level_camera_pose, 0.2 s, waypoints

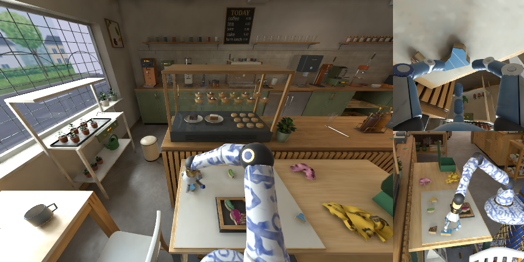R -43 717 532, -9 96 26, -95 0 -33, 55, tips 0 -35 137, 31 18 137, -31 18 137. Base. Camera 1581, 0 52 85, 100 0 0
R489679383491596526405500467055t500500500i500500500m500500500 B500500500

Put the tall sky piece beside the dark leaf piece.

R489679383491596527405500467055t500499501m500500501
